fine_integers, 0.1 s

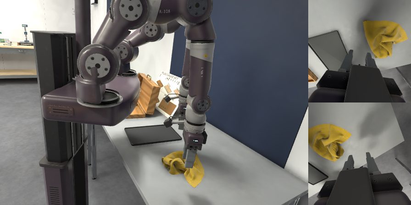R 359 -137 150, -1 0 -100, 4 -100 0, 40. L 361 142 151, -1 0 -100, -3 -100 0, 40. Base. Camera 225 -722 562, -1 94 -34, 99 4 9
35906,-13692,14957,31395,626,-105,3962,36054,14152,15118,-31410,461,86,4035,0,0,0

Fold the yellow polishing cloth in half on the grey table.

37060,-12838,14075,31219,3360,-120,3662,37263,13834,14541,-31232,3333,103,3735,1,-5,-1
